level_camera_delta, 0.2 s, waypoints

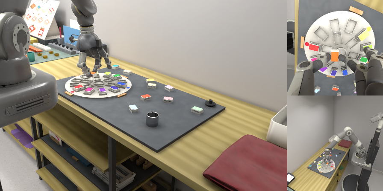R -221 400 1137, 7 100 3, 49 -6 87, 21, tips 0 -25 175, 30 95 176, 0 20 177, -30 94 176. Base. Camera 492, 2 41 91, 100 -4 0

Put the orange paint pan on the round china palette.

R460510520500487501485t500508497i500500500m500489496r500501500 B500500500
